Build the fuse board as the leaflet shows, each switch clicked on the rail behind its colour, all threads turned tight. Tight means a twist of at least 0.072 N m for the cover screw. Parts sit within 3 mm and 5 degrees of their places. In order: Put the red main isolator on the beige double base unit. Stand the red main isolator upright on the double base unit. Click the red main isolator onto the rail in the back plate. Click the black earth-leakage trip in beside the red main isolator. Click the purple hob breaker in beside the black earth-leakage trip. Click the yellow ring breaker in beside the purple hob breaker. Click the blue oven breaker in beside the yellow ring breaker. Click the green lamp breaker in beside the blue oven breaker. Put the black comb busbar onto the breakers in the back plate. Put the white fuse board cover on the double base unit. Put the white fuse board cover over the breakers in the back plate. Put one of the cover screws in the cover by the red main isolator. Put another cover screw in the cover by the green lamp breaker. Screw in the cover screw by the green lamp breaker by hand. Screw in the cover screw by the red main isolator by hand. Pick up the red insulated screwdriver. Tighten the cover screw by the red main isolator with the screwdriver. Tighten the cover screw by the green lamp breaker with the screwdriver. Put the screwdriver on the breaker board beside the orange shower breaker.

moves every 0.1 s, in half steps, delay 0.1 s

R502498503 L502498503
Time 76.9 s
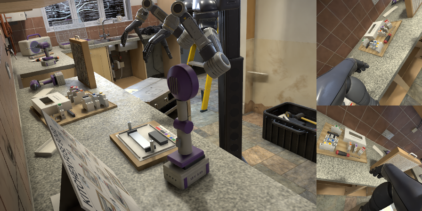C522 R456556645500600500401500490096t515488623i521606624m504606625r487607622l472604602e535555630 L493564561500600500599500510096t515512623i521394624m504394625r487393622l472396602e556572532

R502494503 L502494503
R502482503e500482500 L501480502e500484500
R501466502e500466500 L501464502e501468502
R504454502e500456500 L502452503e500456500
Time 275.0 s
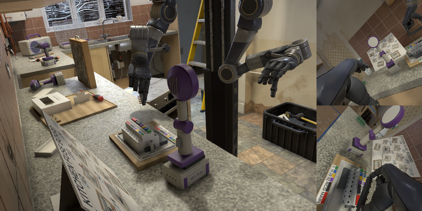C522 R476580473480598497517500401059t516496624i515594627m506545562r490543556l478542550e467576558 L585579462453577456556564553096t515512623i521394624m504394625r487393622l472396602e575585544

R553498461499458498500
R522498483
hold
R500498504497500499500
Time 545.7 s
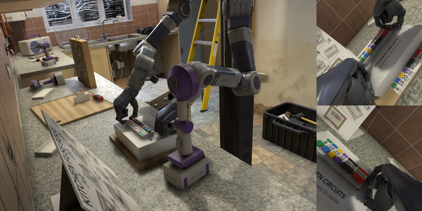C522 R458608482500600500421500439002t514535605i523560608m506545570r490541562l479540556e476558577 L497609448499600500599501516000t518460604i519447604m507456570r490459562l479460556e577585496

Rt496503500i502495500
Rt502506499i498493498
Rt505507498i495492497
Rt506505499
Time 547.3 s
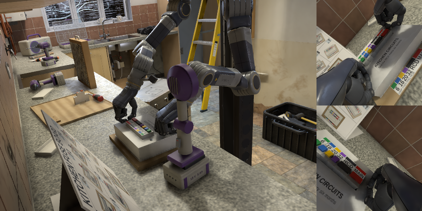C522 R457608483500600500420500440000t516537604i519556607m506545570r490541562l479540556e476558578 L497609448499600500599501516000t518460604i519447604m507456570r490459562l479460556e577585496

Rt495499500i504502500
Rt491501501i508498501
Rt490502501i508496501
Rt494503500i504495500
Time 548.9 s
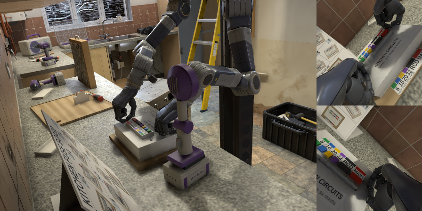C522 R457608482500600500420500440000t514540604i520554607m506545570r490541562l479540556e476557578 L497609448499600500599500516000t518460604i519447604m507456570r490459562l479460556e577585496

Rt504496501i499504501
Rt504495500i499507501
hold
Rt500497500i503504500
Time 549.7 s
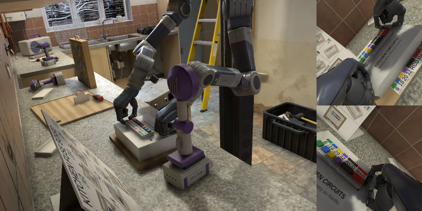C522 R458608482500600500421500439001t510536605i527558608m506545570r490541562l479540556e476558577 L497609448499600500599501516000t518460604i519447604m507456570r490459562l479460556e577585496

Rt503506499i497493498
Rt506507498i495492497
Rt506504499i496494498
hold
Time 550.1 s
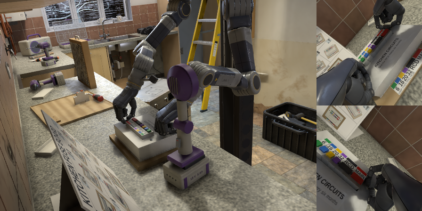C522 R458608482500600500420500440000t510541604i525553607m506545570r490541562l479540556e476558577 L497609447499600500599501516000t518460604i519447604m507456570r490459562l479460556e577585496

Rt505503499i497496498
Rt506503498i497496497
Rt507502498i497496497
Ri497496497
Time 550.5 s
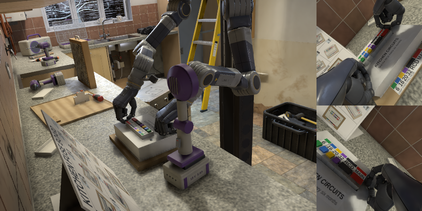C522 R458608482500600500420500439000t511540605i523554608m506545570r490541562l479540556e476557577 L497609448499600500599501516000t518460604i519447604m507456570r490459562l479460556e577585496

Rt507503497
Rt507504497i498496497
Rt507505497i499496498
Rt505498500i499502501
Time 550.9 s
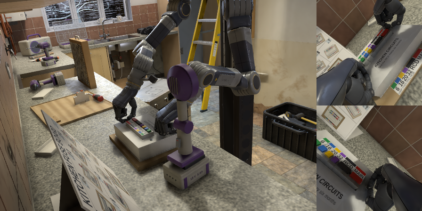C522 R457608482500600500420500440000t514538605i520554607m506545570r490541562l479540556e476558578 L497609448499600500599501516000t518460604i519447604m507456570r490459562l479460556e577585496

Rt504497499i499505500
Rt503497499i499506500
Rt499498500i502504500
Rt494499500i505501500
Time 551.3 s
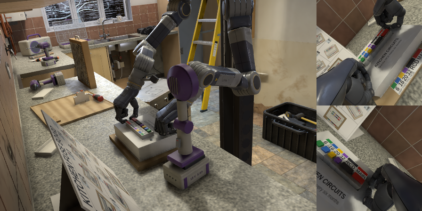C522 R458608482500600500421500439003t519535604i518560607m506545570r490541562l479540556e476558577 L497609447499600500599501516000t518460604i519447604m507456570r490459562l479460556e577585496

Rt490501500i508497500
Rt490502500i507496500
Rt495504500i503495500
Rt501505500i499494499
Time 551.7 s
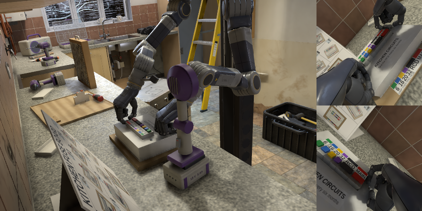C522 R458608482500600500421500439001t509535604i526558608m506545570r490541562l479540556e476558577 L497609448499600500599501516000t518460604i519447604m507456570r490459562l479460556e577585496

Rt505507499i496492498
Rt506507498i496493497
Rt505503499
Ri497496497
Rt506502498
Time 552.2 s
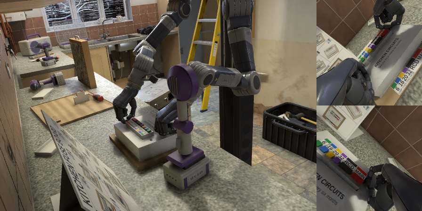C522 R458608482500600500420500439000t510541605i525553608m506545570r490541562l479540556e476558577 L497609447499600500599501516000t518460604i519447604m507456570r490459562l479460556e577585496

Ri496496497
Rt507503498
Rt507503498i497496497
Rt508503498
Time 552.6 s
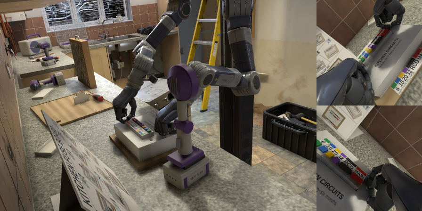C522 R457608482500600500420500439000t511540605i522554608m506545570r490541562l479540556e476557578 L497609447499600500599501516000t518460604i519447604m507456570r490459562l479460556e577585496

Ri499496498
hold
Rt505497500i499504500
Rt505496499i499506500
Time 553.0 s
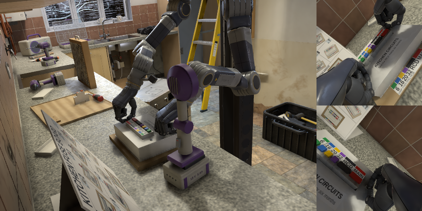C522 R457608483500600500420500440000t514538605i520554607m506545570r490541562l479540556e476558578 L497609448499600500599500516000t518460604i519447604m507456570r490459562l479460556e577585496

Rt503496499
Rt497498500i503503500
Rt492500501i507499500
Rt490502501i509497500
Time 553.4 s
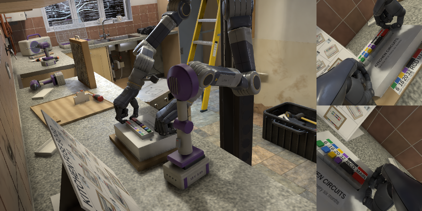C522 R458608482500600500421500439003t517534604i519560607m506545570r490541562l479540556e476558577 L497609448499600500599501516000t518460604i519447604m507456570r490459562l479460556e577585496

Rt493503500i505496500
Rt498504499i500495499
Rt504506499i497493498
Rt506507498i496492497
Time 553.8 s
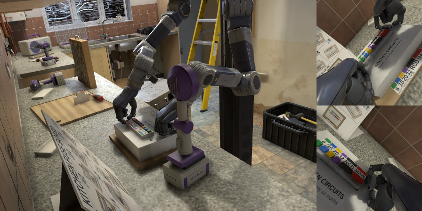C522 R458608482500600500420500439000t508537605i527557608m506545570r490541562l479540556e476558577 L497609447499600500599501516000t518460604i519447604m507456570r490459562l479460556e577585496

Rt505504499
Rt505503499i497496498
Ri496496498
Rt506503498
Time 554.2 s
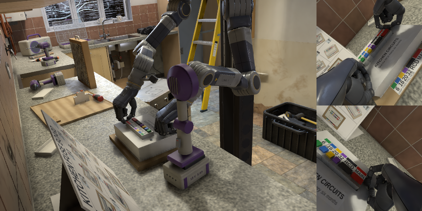C522 R458608482500600500420500439000t511540605i525554607m506545570r490541562l479540556e476558577 L497609447499600500599501516000t518460604i519447604m507456570r490459562l479460556e577585496

Ri496496497
Rt507503497
Rt507504497i497496497
Rt507505497
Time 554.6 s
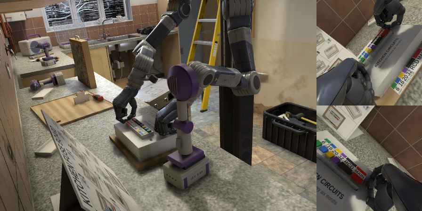C522 R458608482500600500420500439000t513538605i520555607m506545570r490541562l479540556e476557578 L497609448499600500599501516000t518460604i519447604m507456570r490459562l479460556e577585496

hold
Rt503499499i500502500
Rt502498499i499505500
Rt501497499
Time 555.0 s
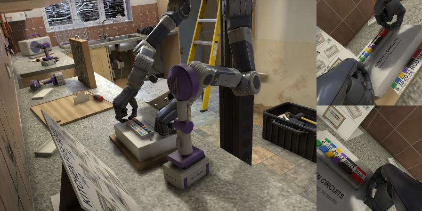C522 R458608482500600500420500439000t517537605i519556607m506545570r490541562l479540556e476558578 L497609448499600500599501516000t518460604i519447604m507456570r490459562l479460556e577585496

Rt498497500i502503500
Rt493499500i506500500
R499498503t490501500i509497500
Rt491503500
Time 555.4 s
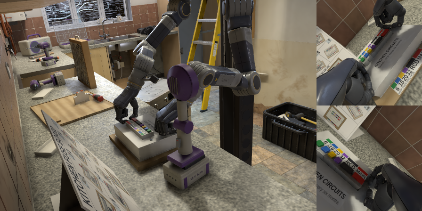C522 R458608482500600500421500439003t514534604i523560607m506545570r490541562l479540556e476558577 L497609447499600500599501516000t518460604i519447604m507456570r490459562l479460556e577585496

Rt496504500i502495500
Rt502506500i498494499
Rt506507499i496492498
Rt506505499i496494498
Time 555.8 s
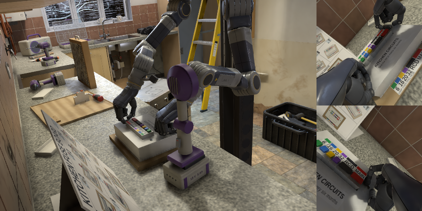C522 R458608482500600500420500439000t509540605i526554607m506545570r490541562l479540556e476558578 L497609447499600500599501516000t518460604i519447604m507456570r490459562l479460556e577585496

hold
Rt505503498
Rt506502498i497495497
hold
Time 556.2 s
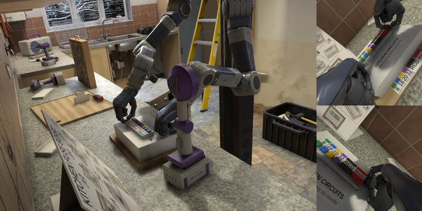C522 R458607482500600500420500439000t511540605i524554608m506545570r490541562l479540556e476558578 L497609447499600500599501516000t518460604i519447604m507456570r490459562l479460556e577585496

Rt507503498i497496497
Rt507503497i497495496
Rt507504497
Rt506505497i498495497
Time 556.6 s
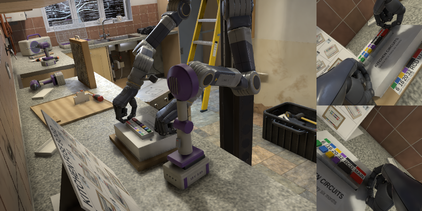C522 R458607482500600500420500439000t514538605i520555608m506545570r490541562l479540556e476558578 L497609447499600500599501516000t518460604i519447604m507456570r490459562l479460556e577585496

Rt503499500i499501500
Rt502498499i499503500
Rt502497499i500505500
Rt499497500i501504500
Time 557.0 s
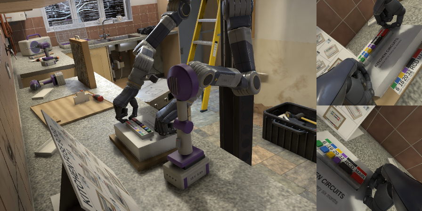C522 R458607482500600500421500439000t518536605i519557608m506545570r490541562l479540556e476558578 L497609447499600500599501516000t518460604i519447604m507456570r490459562l479460556e577585496

R500500500t495499500i505502500
Rt491501500i508498500
Rt490502500i507496500
Rt494503500i504496500
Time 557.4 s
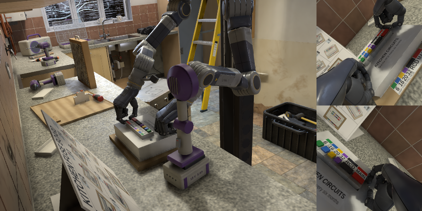C522 R458608482500600500421500439003t514535605i524560608m506545570r490541562l479540556e476558577 L497609447499600500599501516000t518460604i519447604m507456570r490459562l479460556e577585496

Rt500505500i500495499
Rt504507499i496492498
Rt506507498i495492497
Rt505503499
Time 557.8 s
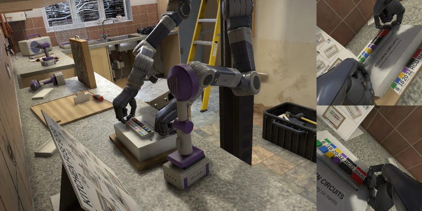C522 R458608482500600500420500440000t510541605i526553608m506545570r490541562l479540556e476558577 L497609447499600500599501516000t518460604i519447604m507456570r490459562l479460556e577585496

hold
Rt505502498i497496497
Rt506502498
Rt507502498i497496497
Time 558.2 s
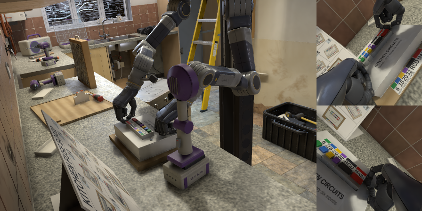C522 R458607482500600500420500439000t511541605i524554608m506545570r490541562l479540556e476557577 L497609447499600500599501516000t518460604i519447604m507456570r490459562l479460556e577585496

Rt508503498i497496497
Ri497496497
Ri498496498
Rt506503497
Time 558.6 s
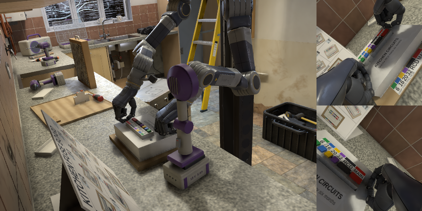C522 R457608483500600500420500440000t514539605i520554607m506545570r490541562l479540556e476558578 L497609447500600500599500516000t518460604i519447604m507456570r490459562l479460556e577585496

Rt505496500i499503501
Rt505495500i499507501
Rt504495500
Rt499497500i503504500
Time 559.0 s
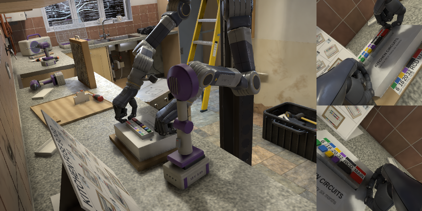C522 R458608482500600500421500439001t517536604i518558608m506545570r490541562l479540556e476558578 L497609447499600500599501516000t518460604i519447604m507456570r490459562l479460556e577585496

Rt493500500i507499499
Rt490502501i509496500
Rt492503500
Rt497504500i501495500
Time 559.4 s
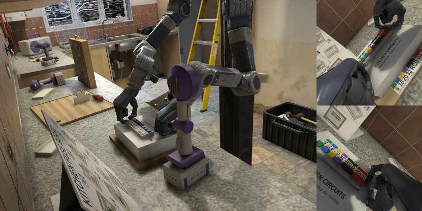C522 R458608482500600500421500439001t510536605i527558608m506545570r490541562l479540556e476558577 L497609448499600500599501516000t518460604i519447604m507456570r490459562l479460556e577585496

Rt503506499i497493498
Rt506507499i495492497
Rt506505499
hold
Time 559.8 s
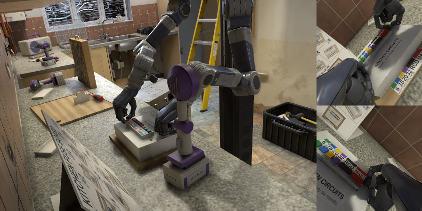C522 R458607482500600500420500440000t510541605i525553608m506545570r490541562l479540556e476557577 L497609447499600500599501516000t518460604i519447604m507456570r490459562l479460556e577585496

Rt505502498i497496497
Rt506501498
Ri496496497
Rt507502498i497496497
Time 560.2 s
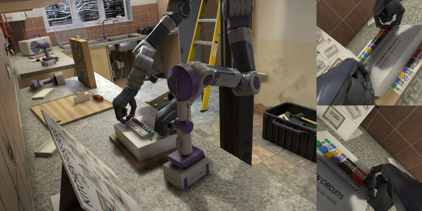C522 R458607482500600500420500439000t512540604i523554608m506545570r490541562l479540556e476557577 L497609447499600500599501516000t518460604i519447604m507456570r490459562l479460556e577585496

Rt507503498i497496497
Rt507503498
Ri499496498
Rt504497500i499502500
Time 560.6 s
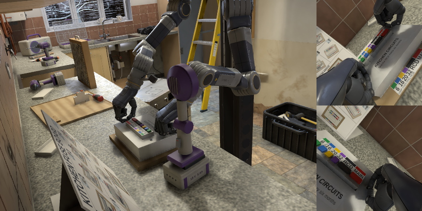C522 R457607482500600500420500440000t514539605i519554607m506545570r490541562l479540556e476558578 L497609448499600500599501516000t518460604i519447604m507456570r490459562l479460556e577585496

Rt504496500i499505500
Rt504495500i499507500
Rt501497500i501505500
Rt495499500i506501500
